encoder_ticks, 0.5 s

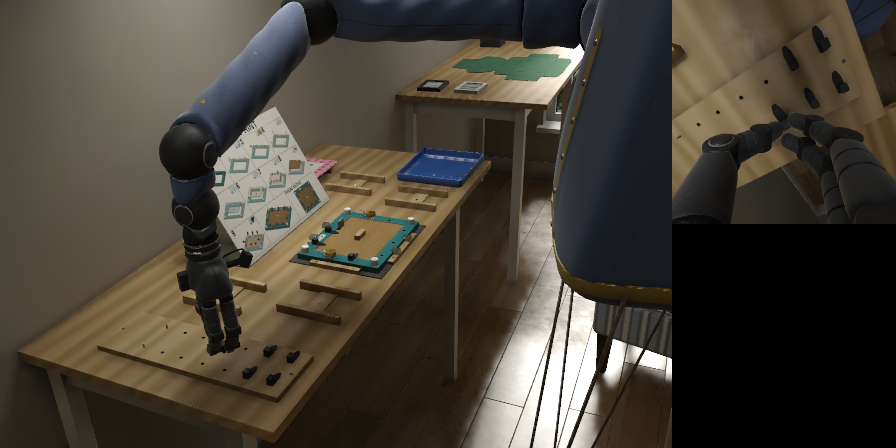R joints 92 7 -111 89 -69 2 38, 738 118 72, -1 0 -100, -69 72 0, 1, tips 0 -13 176, 15 14 178, -15 7 176. Torso joints 820. Base. Camera 228 1042 773, 26 -87 -43, -96 -26 -6
3097,2129,784,3065,1260,2075,2484,1,0,-13,176,15,14,178,-15,7,176,820,0,0,2048

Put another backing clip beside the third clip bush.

3112,2278,794,3183,1241,2051,2646,0,0,-8,174,15,8,176,-15,8,177,821,0,0,2048
